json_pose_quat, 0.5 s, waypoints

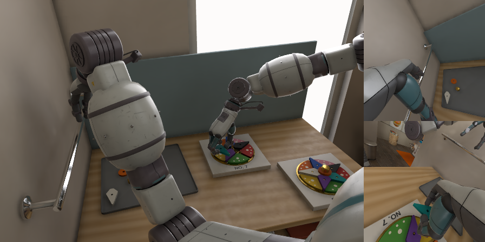R 588 -342 81, 1 4 -100, 16 99 4, 16, tips 24 32 133, 26 82 135, 9 54 86. L 723 70 362, 0 0 -100, -100 0 0, 119, tips 21 14 152, 30 -130 154, 6 -130 154. Base. Camera 104 377 723, 60 -63 -50, -74 -67 -5
{"right": {"position": [0.588, -0.342, 0.081], "rotation": [0.003, 0.080, 0.997, 0.019], "gripper": 0.016, "thumb": [0.024, 0.032, 0.133], "index": [0.026, 0.082, 0.135], "middle": [0.009, 0.054, 0.086]}, "left": {"position": [0.723, 0.070, 0.362], "rotation": [0.001, -0.707, 0.707, -0.001], "gripper": 0.119, "thumb": [0.021, 0.014, 0.152], "index": [0.030, -0.130, 0.154], "middle": [0.006, -0.130, 0.154]}, "base": [0.000, 0.000, 0.000]}

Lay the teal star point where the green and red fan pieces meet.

{"right": {"position": [0.543, -0.425, 0.063], "rotation": [0.000, 0.023, 1.000, 0.017], "gripper": 0.014, "thumb": [0.024, 0.033, 0.133], "index": [0.026, 0.080, 0.134], "middle": [0.009, 0.054, 0.087]}, "left": {"position": [0.723, 0.070, 0.361], "rotation": [0.001, -0.707, 0.707, 0.000], "thumb": [0.021, 0.013, 0.152]}}
